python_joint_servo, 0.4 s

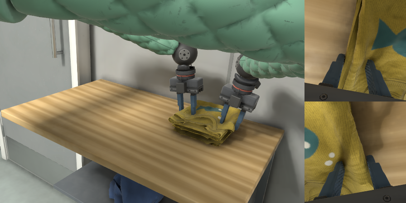R joints 77 52 -97 82 93 -67 28, 856 -403 875, 0 16 -99, 1 -99 -16, 41. L joints 84 -1 -109 63 97 -62 63, 856 -243 874, 0 -16 -99, 0 -99 16, 38. Torso joints 781. Base. Camera -14 -658 1283, 78 51 -37, 56 -82 5
right.servo_j([1.352, 0.912, -1.695, 1.436, 1.615, -1.174, 0.488])
right.gripper.move(0.041)
left.servo_j([1.459, -0.011, -1.904, 1.102, 1.684, -1.074, 1.096])
left.gripper.move(0.038)
torso.move(0.781)
base.move(0.000, 0.000, 0.000)

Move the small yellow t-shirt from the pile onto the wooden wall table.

right.servo_j([1.352, 0.908, -1.695, 1.437, 1.612, -1.176, 0.495])
right.gripper.move(0.035)
left.servo_j([1.456, -0.017, -1.901, 1.091, 1.687, -1.079, 1.091])
left.gripper.move(0.032)
